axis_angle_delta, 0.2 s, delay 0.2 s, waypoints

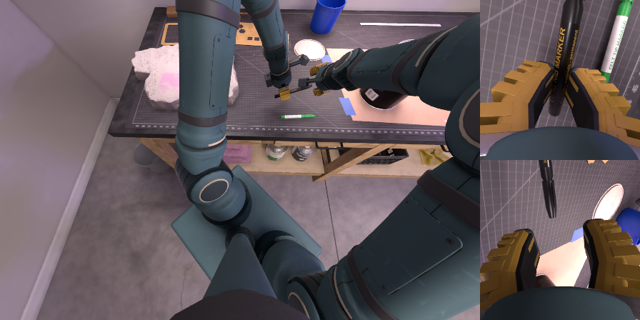R 561 189 158, 47 46 -75, 24 75 61, 41. L 512 273 74, 25 -24 -94, -61 -79 4, 12. Camera 48 40 579, 25 26 -93, 73 -69 0

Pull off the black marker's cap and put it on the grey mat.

right position: -1.0 1.5 -1.4; rotation: 0.53 -0.38 0.76 0.1; gripper: 4.0
left position: -0.3 -0.1 1.0; rotation: -0.67 -0.74 0.02 4.7; gripper: 0.9
